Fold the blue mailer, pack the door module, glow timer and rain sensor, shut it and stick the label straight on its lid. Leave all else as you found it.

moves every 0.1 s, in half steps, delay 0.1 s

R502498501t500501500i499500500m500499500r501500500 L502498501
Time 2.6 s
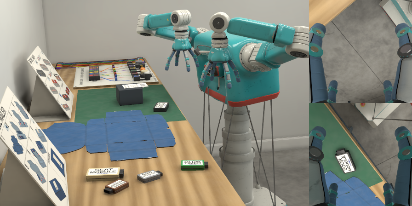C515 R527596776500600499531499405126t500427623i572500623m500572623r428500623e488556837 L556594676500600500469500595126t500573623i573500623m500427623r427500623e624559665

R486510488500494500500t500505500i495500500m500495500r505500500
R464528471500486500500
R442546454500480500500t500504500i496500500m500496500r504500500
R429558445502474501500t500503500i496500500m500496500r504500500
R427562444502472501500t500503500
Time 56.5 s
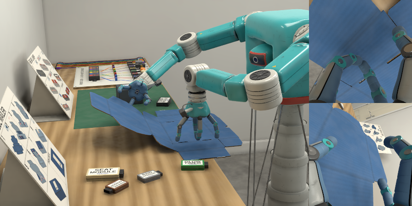C515 R474609702482504402412454514096t500445623i554500623m500554623r445500623e536576793 L532631631499600500401500486121t500568623i505500621m500434623r495500621e572577574

R500498500r501500500 L510516417
L507520450
L506514477
Rr501500500
L502498501
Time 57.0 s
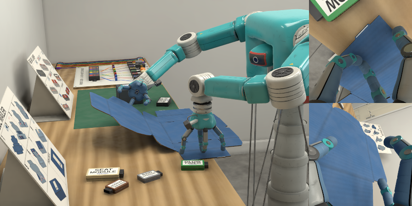C515 R474609702482504402412454514095t500446623i554500623m500554623r445500623e536576793 L533635615500600500401500486121t500568623i505500621m500434623r495500621e584573563

L501496503499500502500
hold
hold
R497498486500498500500 L507500497500484500500
R493498474500494500500 L512504496501470498500
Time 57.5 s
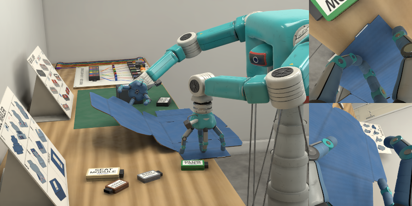C515 R473609701482504402412454514095t500446623i554500623m500554623r445500623e536576793 L533635615499600500401499485121t500568623i505500621m500434623r495500621e584573563

R496496478 L515508496501464498500
R498496492 L514510497501466498500
L510514499501478496500
L504518501502490494500
L503522499500498493500t500502499r503500498
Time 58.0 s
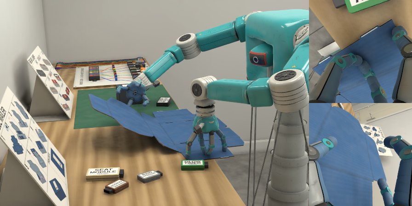C515 R472609698485504401412454511095t500446623i554500623m500554623r445500623e535576788 L536637615502600501408502460121t500569623i506500621m500434623r495500621e586575563

Rr501500500 L503528499500500493500t500505499i494500498r505500497
Lt500507499i491500497r507500497
L504528498t500505500i491500498m500500501r509500496
Lt500506499i492500499r507500497
Lt500506497i492500498r504500498
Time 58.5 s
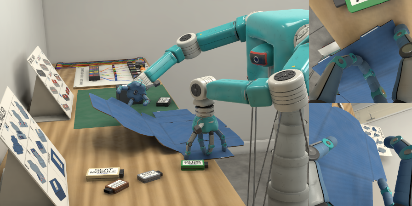C515 R473609698485504401412454512095t500446623i554500623m500554623r445500623e535576788 L536637615502600500409502459126t500574622i505500621m500434623r496500621e586576564

hold
Lt500492501i496500498m500500499
R495498497 Li495500497m500501499r507500497
R493500496 Li494500496m500501498r509500496
R496500495 Lt500494502i492500496r509500497
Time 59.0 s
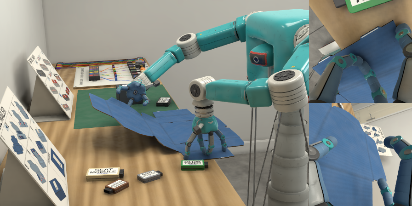C515 R472609698485504401412454512095t500446623i554500623m500554623r445500623e535576787 L536638615503600501409503459125t500573621i505500620m500434623r496500620e586576564

Lt500493504i490500496r508500499
Li491500498m500499501
hold
L504524498t500489500i519500503m500511501r479500503
L504516498t500490500i532500502m500514500r466500502
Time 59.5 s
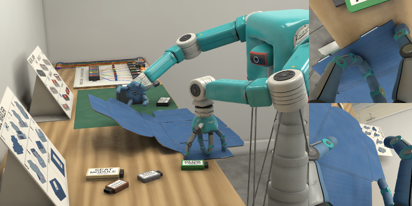C515 R472609698485504401412454512095t500446623i554500623m500554623r445500623e535576787 L536637615503600501409503459124t500572622i505500620m500435623r497500620e585576564

L504506498t500491501m500513500
L507490500m500515501
L509484501501498498500m500514501
L504484501500490500500m500513500
Rr501500499 L501488498500482500500m500512500
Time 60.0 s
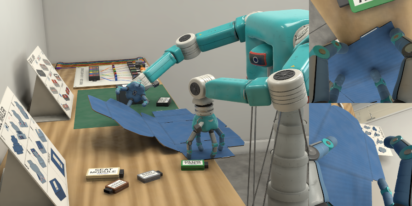C515 R472609697485504401412454512095t500446623i554500623m500554623r445500623e535576787 L536636614504600501410504457098t500564623i535500623m500452623r465500623e586575563

L501492498499478502500t500481500i488500497m500511499r512500497
L501496498499476502500t500490500i501500500m500501500r499500500
L501498498501476503500t500485499m500503500
L501498498499474504500t500488499
Rr500500501 L501496498498474503500t500488500i503500501r497500501
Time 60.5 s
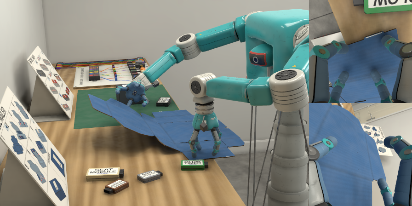C515 R472609697485504401412454512096t500446623i554500623m500554623r446500622e535576787 L536635614502600501422502437071t500546623i536500623m500462623r464500623e587575563

L501496498499476502500t500496500i495500500m500506500r505500500
L501498498499476502500t500485497i476500493m500524493r523500493
L501498498499474502500t500498500i499500500m500501500r501500500
L501498498501474503500t500498500i506500501m500494501r494500501
L501496498501480503500
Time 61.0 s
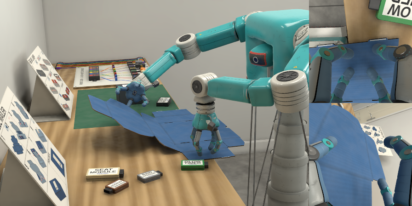C515 R472609697485504401412454512096t500445623i554500623m500554623r445500623e535576787 L536635613501600500438501422047t500534622i526500621m500474621r474500621e587576563

L503496499499486502500
L503498499499492502500
Rr501500500
hold
hold
hold
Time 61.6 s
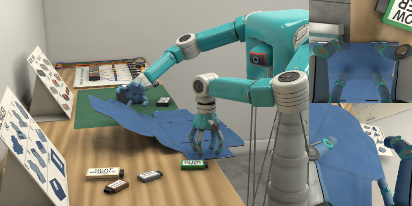C515 R472609697485504401412454512096t500445623i554500623m500554623r445500623e535576787 L536634613499600500445500416060t500537623i536500623m500463623r464500623e588576562

hold
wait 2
L502506501500498500500
R503496499500498500500 L502514501499498497500
R503496499501498503500 L502518501501498496500
R507492497501496506500 L500518500
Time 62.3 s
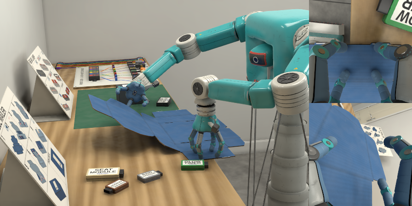C515 R472609697486504401412454511096t500445623i554500623m500554623r446500623e535576787 L536637613500600500446500416060t500537623i536500623m500463623r464500623e588577563

R516480494502486518500 L503516499499500497500
R528468490504476534500 L503518499
R544464496505472547500r501500501 Lr498500501
R556462506504474551500
R564466516503474553500
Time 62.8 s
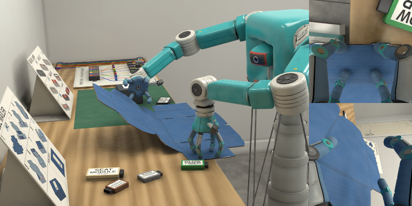C515 R480603697501506400428431495096t500445623i554500623m500554623r444500623e534572788 L536637613501600500446501416060t500537623i537500623m500463623r464500622e587578563

R567474518503476553500 Lt500500501
R569482520502478554500 Lr497500502
R569490520502480554500r503500500e517478547
R568498521504480555500r504500500 L503518499501498498500m500499501
R564506519504482555500
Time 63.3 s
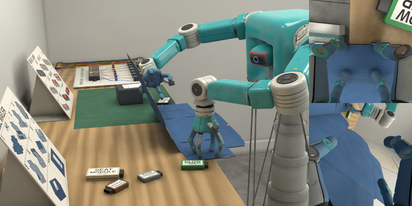C515 R499598702516513402473405483095t500446623i554500623m500554623r444500624e537566801 L536637613501600500446501416060t500537623i537500623m500464623r465500623e587578563

R564514519504484555500 Li499500501r496500502
R563516521505484557500r504500500
R559520520508482556500 Lm500499501
R554526520512480554500r505500500 L504518498t500501500r495500502
R552530520515480553500
